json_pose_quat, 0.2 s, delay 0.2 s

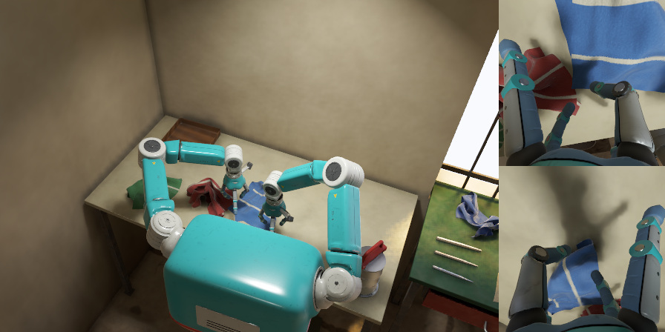R 379 21 75, 1 -1 -100, -21 98 -1, 44, tips 0 -29 123, 93 0 111, 0 29 123, -96 0 108. L 451 205 74, 0 0 -100, 39 -92 0, 34, tips 0 24 123, 93 0 111, 0 -23 123, -93 0 111. Base. Camera -667 -269 1460, 66 24 -71, 35 -94 0
{"right": {"position": [0.379, 0.021, 0.075], "rotation": [0.002, -0.106, 0.994, -0.005], "gripper": 0.044, "thumb": [0.000, -0.029, 0.123], "index": [0.093, 0.000, 0.111], "middle": [0.000, 0.029, 0.123], "ring": [-0.096, 0.000, 0.108]}, "left": {"position": [0.451, 0.205, 0.074], "rotation": [0.002, 0.980, 0.200, -0.001], "gripper": 0.034, "thumb": [0.000, 0.024, 0.123], "index": [0.093, 0.000, 0.111], "middle": [0.000, -0.023, 0.123], "ring": [-0.093, 0.000, 0.111]}, "base": [0.000, 0.000, 0.000]}

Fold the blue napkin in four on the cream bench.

{"right": {"position": [0.381, 0.028, 0.057], "gripper": 0.027, "thumb": [0.000, -0.023, 0.122], "index": [0.096, 0.000, 0.109], "middle": [0.000, 0.021, 0.121], "ring": [-0.097, 0.000, 0.109]}, "left": {"position": [0.453, 0.201, 0.055], "gripper": 0.027, "thumb": [0.000, 0.022, 0.122], "index": [0.095, 0.000, 0.110], "middle": [0.000, -0.021, 0.122], "ring": [-0.095, 0.000, 0.110]}}
